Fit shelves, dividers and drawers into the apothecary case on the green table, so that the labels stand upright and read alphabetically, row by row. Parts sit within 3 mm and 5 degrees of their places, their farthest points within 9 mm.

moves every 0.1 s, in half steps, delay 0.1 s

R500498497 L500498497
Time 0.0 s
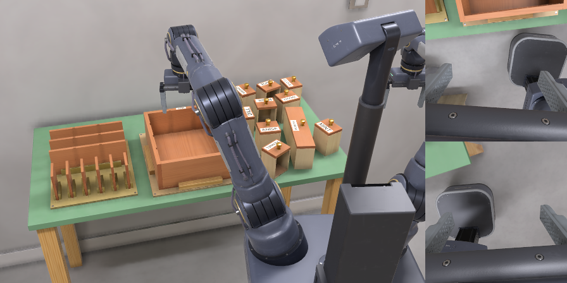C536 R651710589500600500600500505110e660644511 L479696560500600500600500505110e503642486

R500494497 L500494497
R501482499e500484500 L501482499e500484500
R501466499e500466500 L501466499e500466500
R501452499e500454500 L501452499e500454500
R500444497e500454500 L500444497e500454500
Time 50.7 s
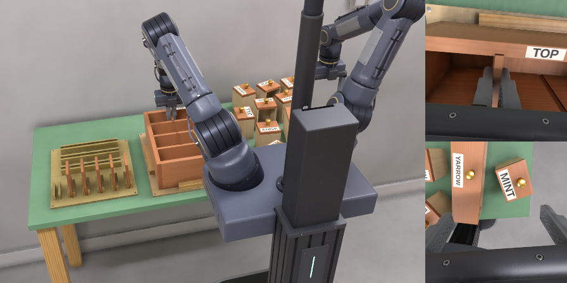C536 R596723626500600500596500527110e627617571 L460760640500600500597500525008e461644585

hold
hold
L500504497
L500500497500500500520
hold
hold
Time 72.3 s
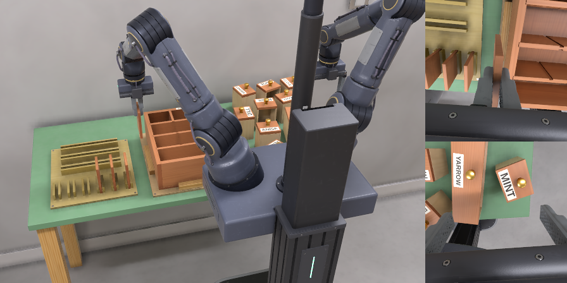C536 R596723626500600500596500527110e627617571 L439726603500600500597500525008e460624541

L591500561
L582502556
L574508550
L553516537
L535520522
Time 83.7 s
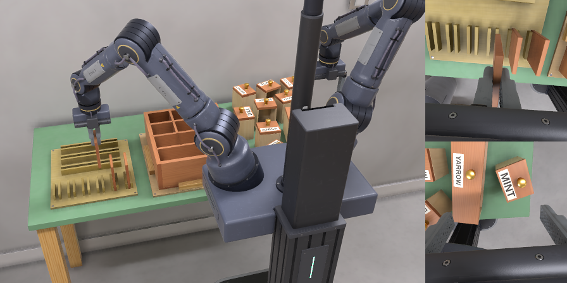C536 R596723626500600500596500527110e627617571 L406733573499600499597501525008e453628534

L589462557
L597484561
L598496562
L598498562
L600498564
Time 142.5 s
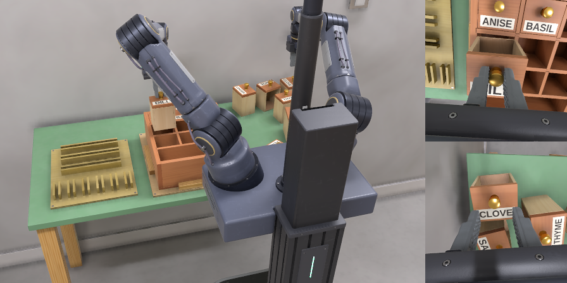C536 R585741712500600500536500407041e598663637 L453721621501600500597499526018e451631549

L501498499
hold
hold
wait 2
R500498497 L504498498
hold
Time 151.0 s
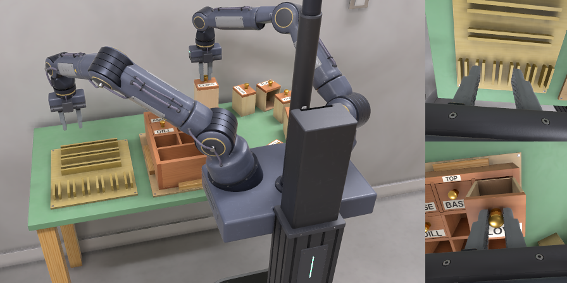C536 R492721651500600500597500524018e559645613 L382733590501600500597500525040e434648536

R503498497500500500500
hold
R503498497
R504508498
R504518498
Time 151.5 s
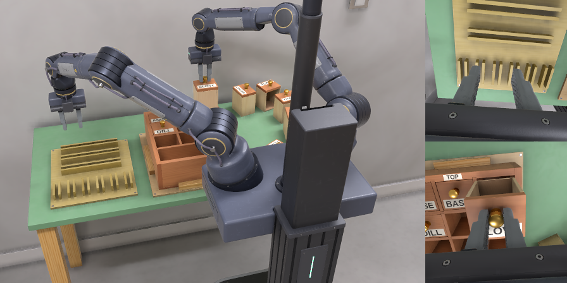C536 R492721651500600500597500525018e559646613 L382733590501600500597500525040e434648536

R504522498
R503516500
R503514500
R503512500
R503508497
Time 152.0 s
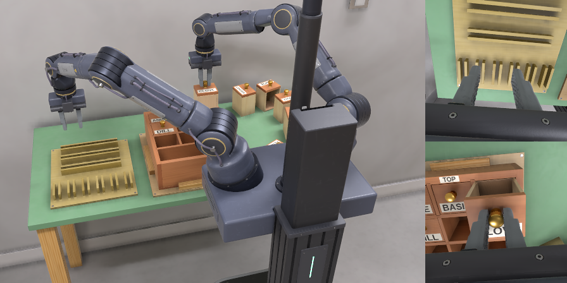C536 R492726651500600500597500525018e559647614 L382733590501600500597500525040e434648536

hold
hold
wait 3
R504498498
hold
hold
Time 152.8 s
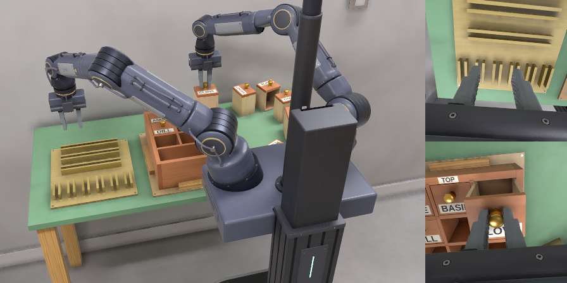C536 R492727651500600500597500525018e558647614 L382733590501600500597500525040e434648536

hold
R503518500
R503540500
R504560498
R503562497
R503566497
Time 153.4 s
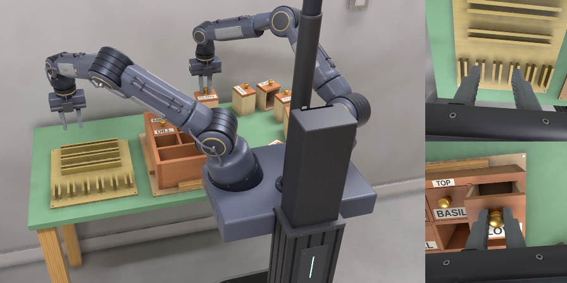C536 R492735651500600500597500525018e557650615 L382733590501600500597500525040e434648536

R501560499
R501546499
R503530497
R503522497
R503518497
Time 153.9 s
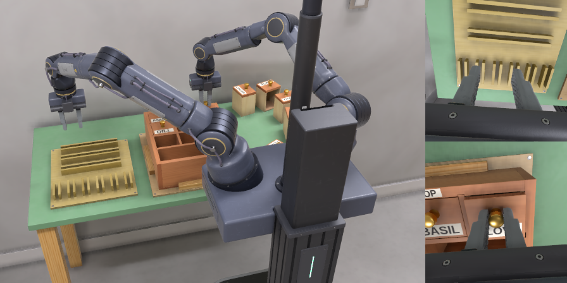C536 R492749651500600500597500525018e555655617 L382733590501600500597500525040e434648536

hold
hold
R501498499
hold
hold
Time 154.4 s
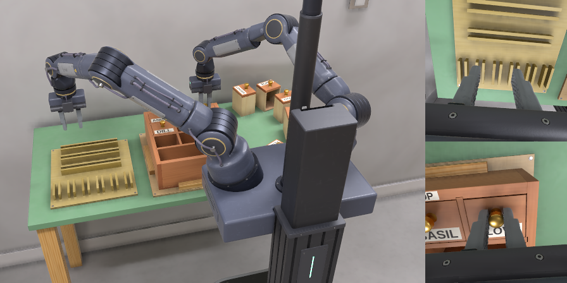C536 R492751651500600500597500525018e554656618 L382733590501600500597500525040e434648536

hold
R504498498501500501522
hold
hold
hold
R501496499
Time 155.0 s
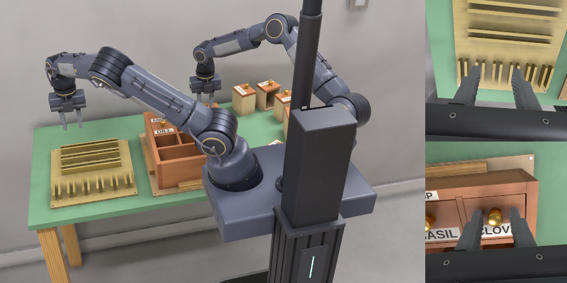C536 R492751651500600501597500525040e554656618 L382733590501600500597500525040e434648536

R501484499
R503466497
R517450485499510499500
R533440471499522499500
R554454452500536500500
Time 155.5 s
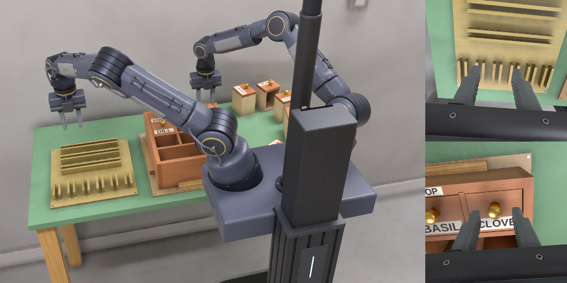C536 R493745650500600500597500522040e556652616 L382733590501600500597500525040e434648536

R572474436500548500500
R581492428500556500500
R581498428500558500500
R581502428500556500500
R581502428499556501500
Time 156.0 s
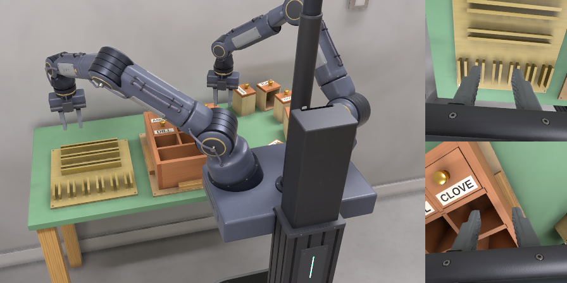C536 R510739635500600501598500480040e567634606 L382733590501600500597500525040e434648536

R581502428499556501500
R581502428499556499500
R580502427499556499500
R583502427499558499500
R583502427500558500500
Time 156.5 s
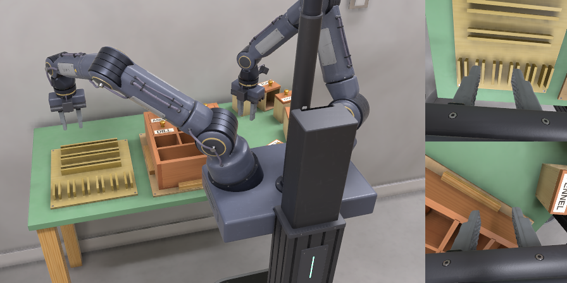C536 R531740617500600500576501435040e577622592 L382733590501600500597500525040e434648537

R580502430500554500500
R577502430500554500500
R572502436499550499500
R559502449499540499500
R543502463500530500500
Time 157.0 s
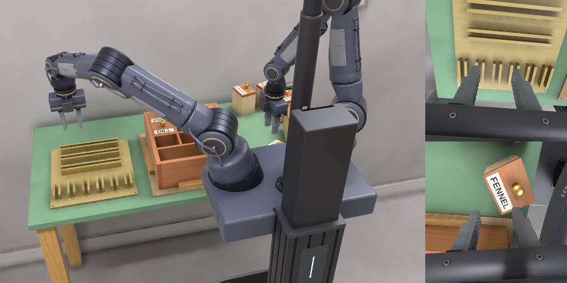C536 R551741599499600500536500407040e588615579 L382733590501600500597500525040e434648537

R523500481500516500500
hold
hold
R501500499
hold
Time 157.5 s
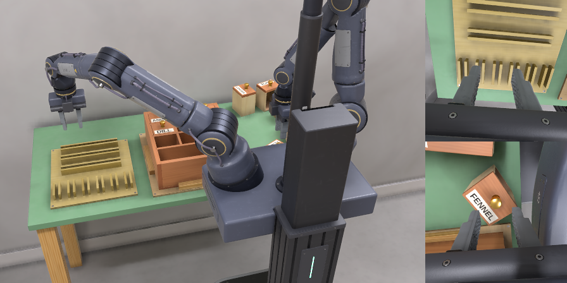C536 R557741594500600500522500402040e591614575 L382733590501600500597500525040e434648537

R501514499
R501532499
R501546499
R501548499
R501544499500500500500
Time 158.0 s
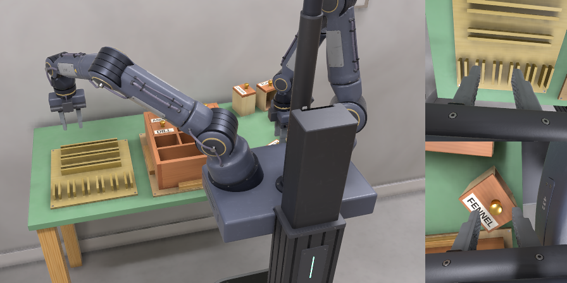C536 R556748594500600500522500403040e583616579 L382733590501600500597500525040e434648537

R504538498
R503524500
R503510497
hold
R503500497500500500460
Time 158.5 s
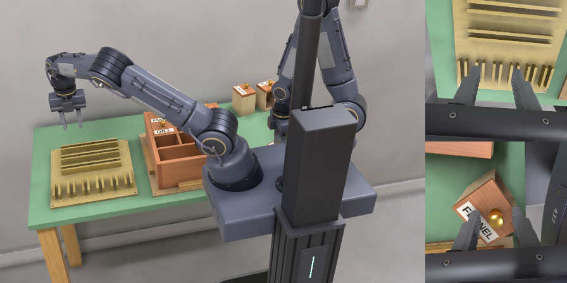C536 R557755594500600500522500403040e573620584 L382733590501600500597500525040e434648537

hold
hold
hold
hold
hold
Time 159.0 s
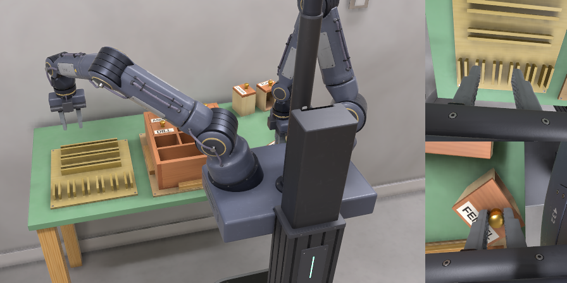C536 R557755594500600500522500403018e573620584 L382733590501600500597500525040e434648537

hold
hold
R503476500e532486489
R503448500e566472471
R501418499e599464450
R500398500e621468441
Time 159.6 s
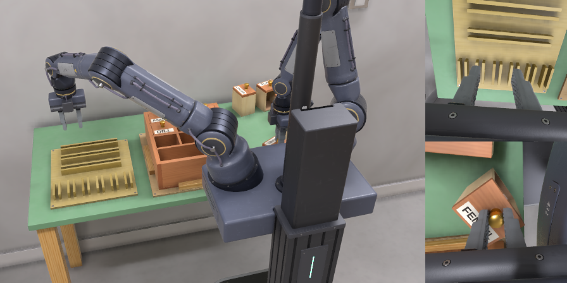C536 R557748594500600500522500403018e579618582 L382733590501600500597500525040e434648537

R496386502500496500500
R490388505500488500500
R471400514500470500500
R450420521500452500500
R431450526500436500500
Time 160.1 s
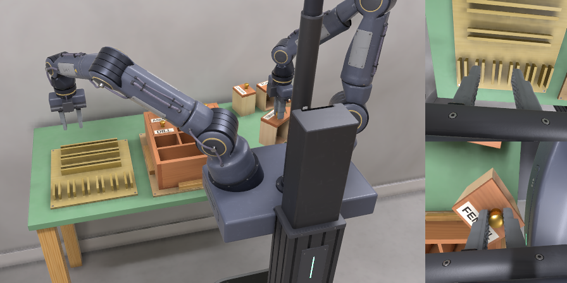C536 R552721596500600500536500407018e608613570 L383732590500600500597500525040e434648537

R426480529500430500500
R426496532500428500500
R426498532501428501500
R427498530501428501500
R426500529501430501500
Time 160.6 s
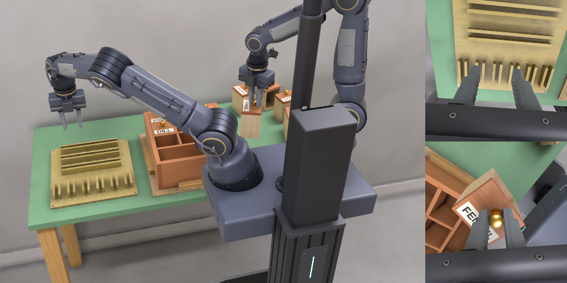C536 R532717604501600500584500446018e594614576 L382733590500600500597500525040e434648537

R426500529499430501500
R426498529499428501500
R426498532501426501500
R427500530501428501500
R427500530500430500500
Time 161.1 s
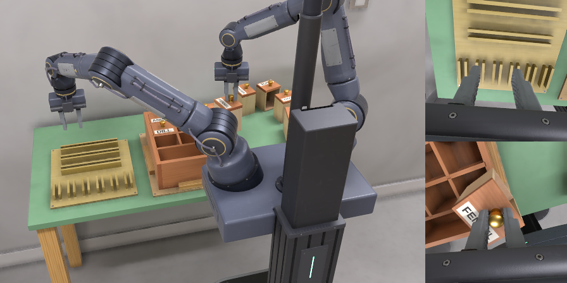C536 R512717612500600500600500508018e578620586 L382733590500600500597500525040e434648537

R427498530500430500500
R427498530499428501500
R427498530500426503500
R426498529501428501500
R426498529501430501500
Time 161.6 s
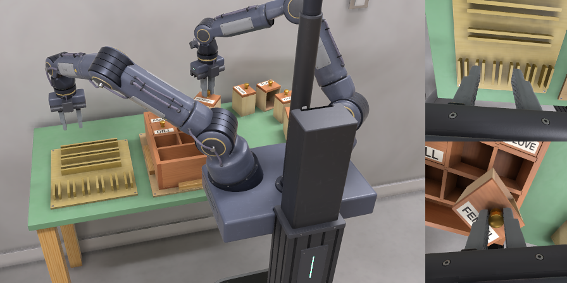C536 R493717620500600500575500567018e564630597 L382733590500600500597500525040e434648537

R430504528500432500500
R439508527500438500500
R453516521500452500500
R469520512500468503500
R487514505500484503500
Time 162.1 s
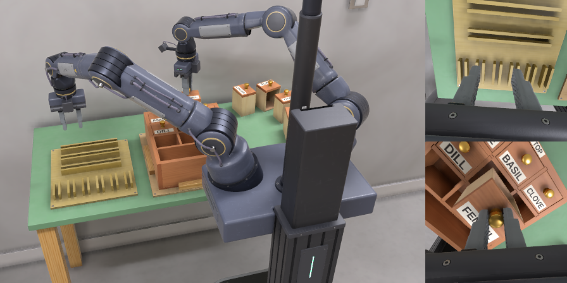C536 R476720626501600500531500595018e550644603 L382733590500600500597500525040e434648536

hold
hold
R503498497
R503500497
R503508497
R503518497503500500500
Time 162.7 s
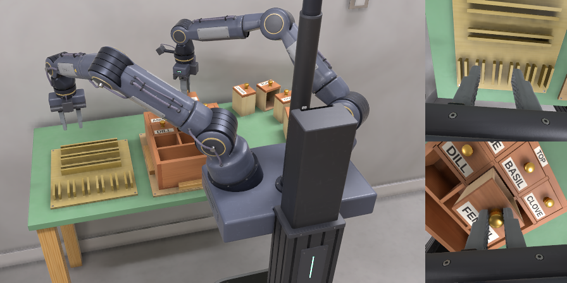C536 R475721627500600500527500596018e549646604 L382733590501600500597500525040e434648536

R503520497
R503516497501500501500
R501514499
R504514498
hold
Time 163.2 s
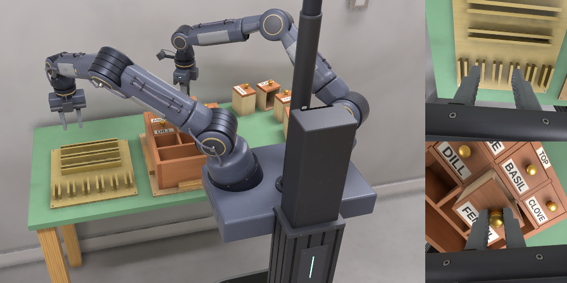C536 R475726627500600501527499596018e548647604 L382733590501600500597500525040e434648536

hold
hold
R501518499
R501540499
R504560498
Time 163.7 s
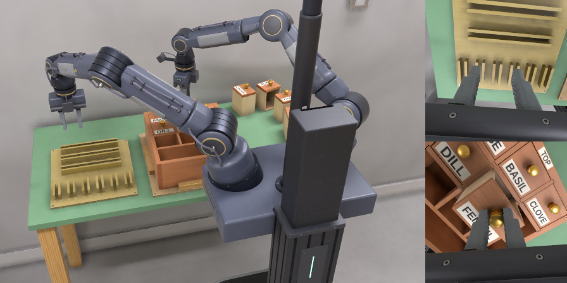C536 R475730626500600501527499596018e548648605 L382733590501600500597500525040e434648536

R504564498
R504564498
R501562499
R501548499
R503532497
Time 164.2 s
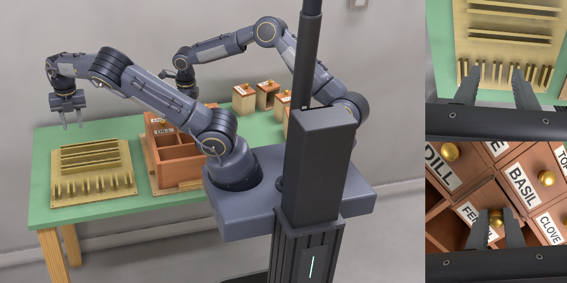C536 R475747627500600501527499596018e545654607 L382733590501600500597500525040e434648536

R504520498
R504518498
hold
R503504497
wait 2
R501498499
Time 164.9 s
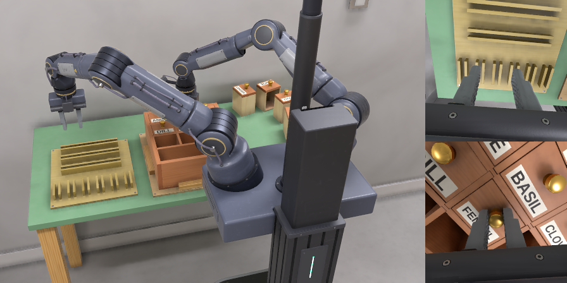C536 R475751627499600501527499596018e543657608 L382733590500600500597500525040e434648536

hold
hold
hold
R504498498501500501522
hold
R503498500500500500500
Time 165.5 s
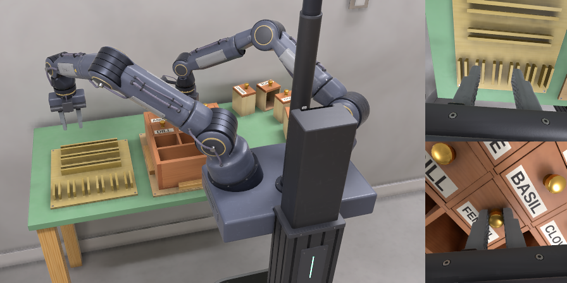C536 R475751627499600501527499596018e543657607 L382733590501600500597500525040e434648536

hold
R501498499
hold
hold
R504486498
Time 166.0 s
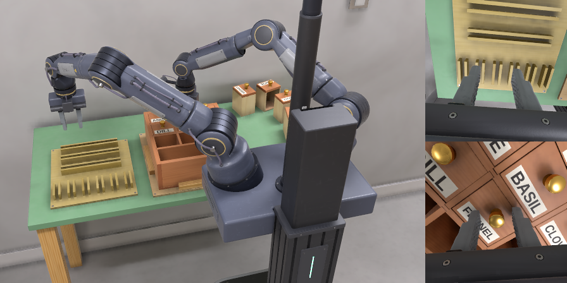C536 R475751627499600501527499596040e543657607 L382733590501600500597500525040e434648536

R506468497
R513448507500510500500
R525438523500526500500
R540450546500544500500
R553474561499558501500
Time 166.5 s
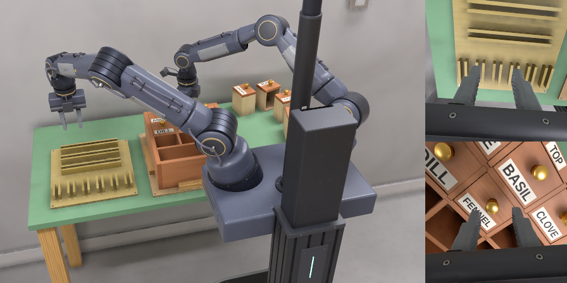C536 R477742629500600501535499594040e546652607 L382733590501600500597500525040e434648536

R560494565499564501500
R563498567500566500500
R560500565500566500500
R559502566500566500500
R559502566500566500500
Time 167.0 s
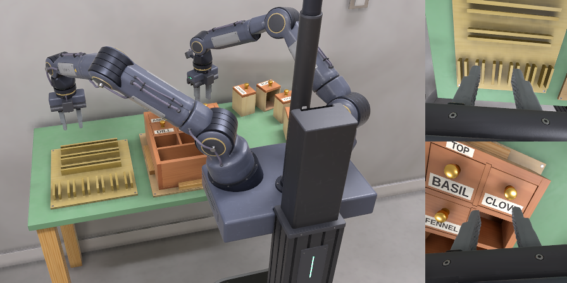C536 R491739646500600501580500560040e555648611 L382733590501600500597500525040e434648536

R559500566500566500500
R561500566500566500500
R561502566500566500500
R561502566501566501500
R560502568501566501500
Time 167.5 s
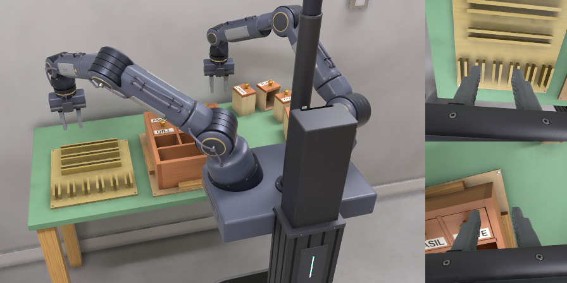C536 R506740664500600500600500505040e560649616 L382733590501600500597500525040e434648536

R560502568500566500500
R560502568500566500500
R561502566500566500500
R560502565500566500500
R560502565500564500500
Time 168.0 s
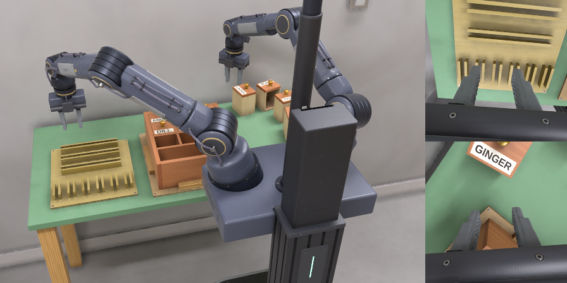C536 R521740682500600500585500448040e564653622 L382733590501600500597500525040e434648536

R554500559501560501500
R547500550501550501500
R534500534500536500500
R519500518500518500500
hold
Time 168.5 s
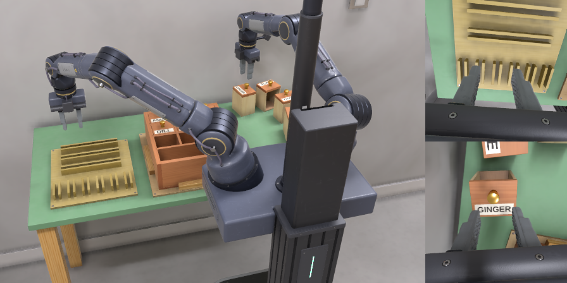C536 R533741696500600500550500414040e567661628 L382733590500600500597500525040e434648536

hold
hold
R501516499500500500500
R503534500
R503548500
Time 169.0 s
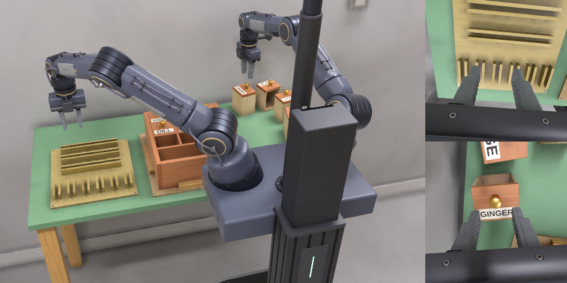C536 R534742697500600500548500412040e567662629 L382733590501600500597500525040e434648536

R501548499
R501544499
R503536497
R504520498
R503506497
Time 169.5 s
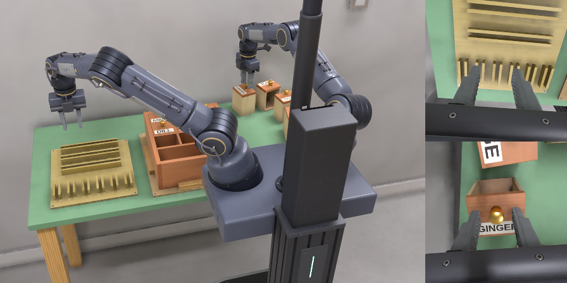C536 R534754697500600500548500412040e566668631 L382733590501600500597500525040e434648536

hold
R501498499501500501460
hold
hold
hold
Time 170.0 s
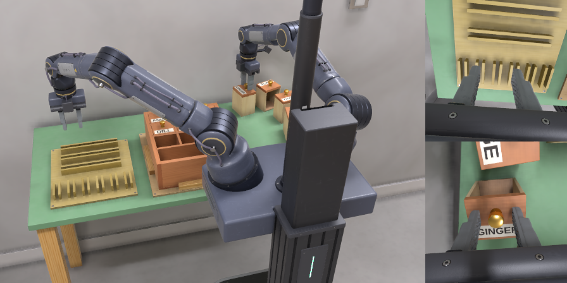C536 R534755697500600500548501412040e566668631 L382733590501600500597500525040e434648536

hold
hold
hold
hold
R503476497
R503450497
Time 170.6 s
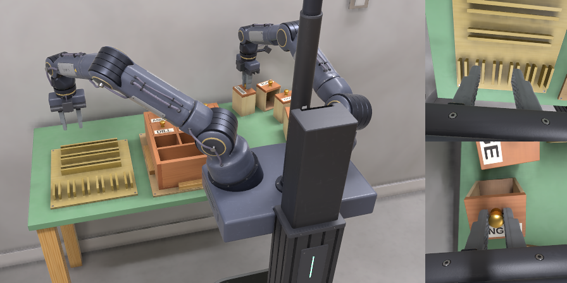C536 R534755697500600500548500412018e566668631 L382733590501600500597500525040e434648536

R501420499
R503400500
R501388499
R500386492500498500500
R491390478500488500500
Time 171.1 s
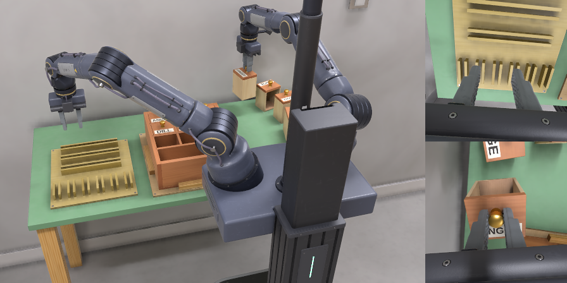C536 R533732697499600501548501412018e568659628 L382733590501600500597500525040e434648536

R479402458500476500500
R463430432499462499500
R452458414500450500500
R448482404500444500500
R448492401500444500500
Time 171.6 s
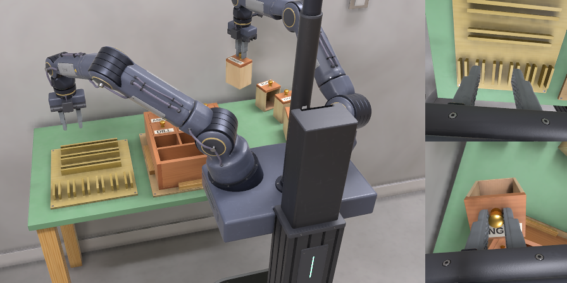C536 R525713682500600501572501431018e568645618 L382733590501600500597500525040e434648536

R445498398499442499500
R445498398500442500500
R443498400500442500500
R445498401499442501500
R446500400497442500500
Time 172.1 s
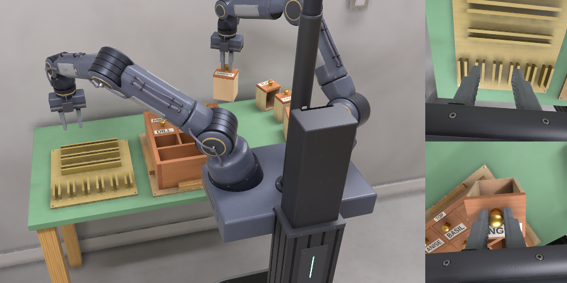C536 R510713656500600501597500477018e567634606 L382733590501600500597500525040e434648536

R446502403500444500500
R454512412500450500500
R461524428500458500500
R476534453500472500500
R486536474499484501500
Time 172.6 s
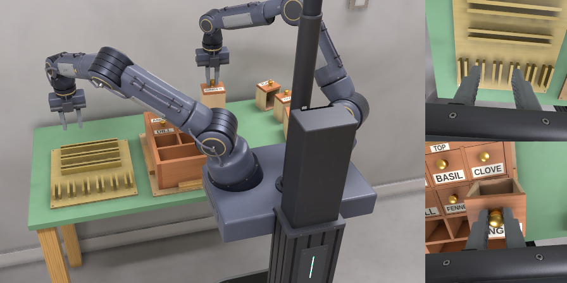C536 R498717634500600501598499521018e563631599 L382733590501600500597500525040e434648537

R497522489
hold
hold
hold
R504508498
R504520498499500499500
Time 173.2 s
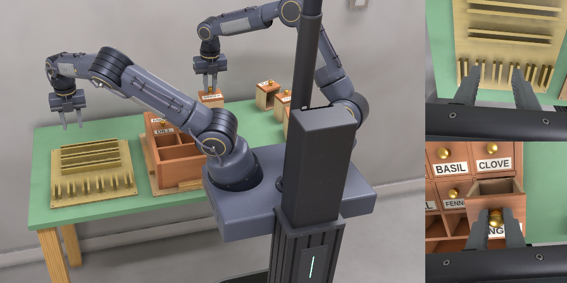C536 R496721632500600500597500525018e562632599 L382733590501600500597500525040e434648537

R504522498
R503518500
R503514500
R504512498
R503508497
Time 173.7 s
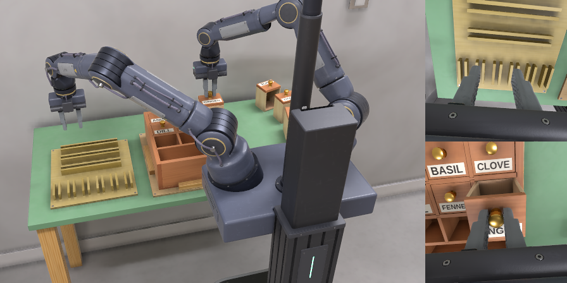C536 R496727632500600499597500525018e560634600 L382733590501600500597500525040e434648537

hold
hold
hold
R503518500
R503540500
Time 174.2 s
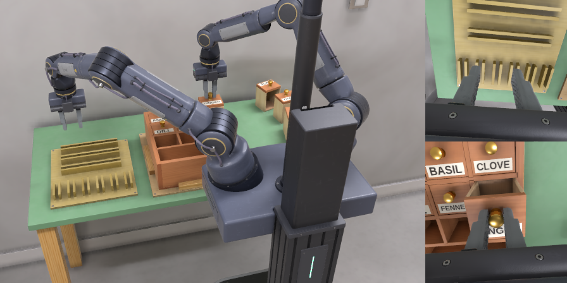C536 R496728632500600500597500525018e560635600 L382733590501600500597500525040e434648537

R504560498
R503564497
R503568497
R501562499e484530520
R504548498
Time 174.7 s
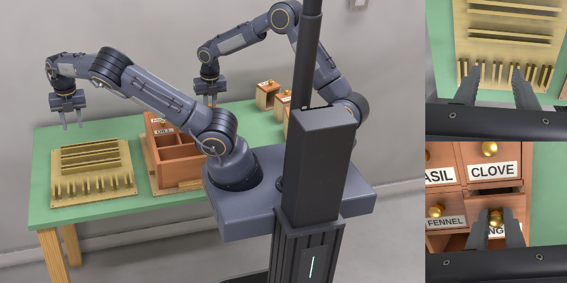C536 R497744632501600500597500525018e555640603 L382733590501600500597500525040e434648537

R504530498
R501520499
R501516499
R501510499
hold
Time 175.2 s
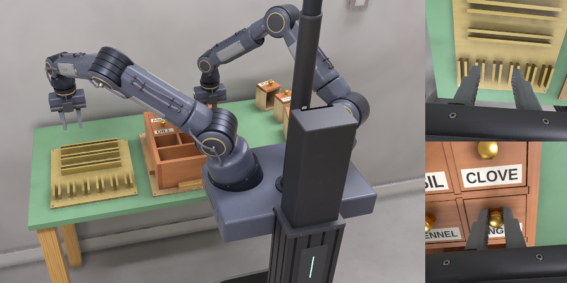C536 R497751632500600500597500525018e553644606 L382732590500600500597500525040e434648536

hold
R501498499
hold
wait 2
R503500500500500500522
hold
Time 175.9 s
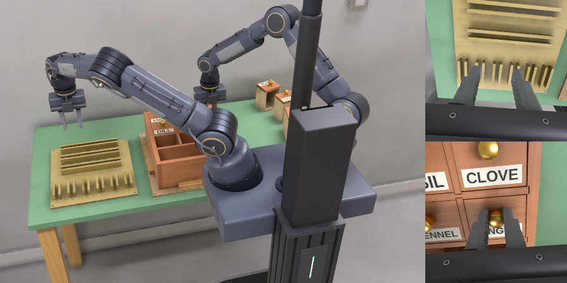C536 R496751632501600500597500525018e553644606 L382733590501600500597500525040e434648537

hold
hold
hold
R503498497
R503496497
